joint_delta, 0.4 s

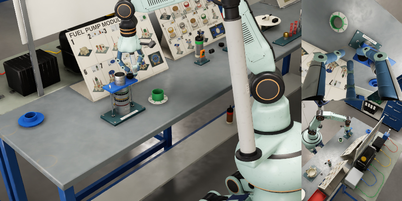R joints -37 11 87 -7 73 -52, 391 274 157, -1 0 -100, 0 100 0, 30, tips 0 -28 147, 25 6 146, -15 4 142. Torso joints 144. Base. Camera -766 1224 910, 64 -57 -51, -69 -72 -5

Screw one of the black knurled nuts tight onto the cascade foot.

R467510492490496477511t500500500i501510502m492510505 B500500500
